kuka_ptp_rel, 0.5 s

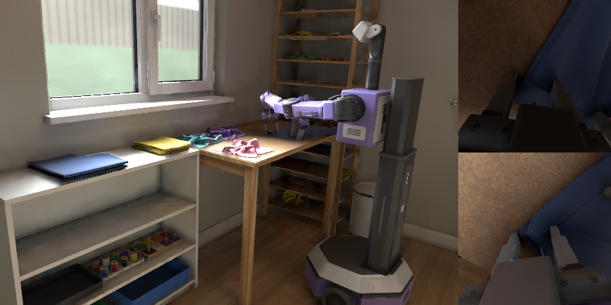R joints 75 27 101 110 -71 -127 56, 464 -53 801, 24 -10 -97, 89 -37 26, 49. L joints 82 -3 104 37 -62 -99 5, 628 -52 804, -2 -30 -95, -90 -41 15, 57. Torso joints 612. Base. Camera -583 1818 1243, 62 -75 -25, -76 -64 3

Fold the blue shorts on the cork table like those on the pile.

R: PTP_REL {A1 -0.06, A2 -0.05, A3 -1.45, A4 0.71, A5 -3.95, A6 0.30, A7 0.69}
R: GRIP(38.3)
L: PTP_REL {A1 -0.46, A2 -0.86, A3 0.16, A4 -1.82, A5 0.87, A6 -0.04, A7 -1.46}
L: GRIP(41.8)
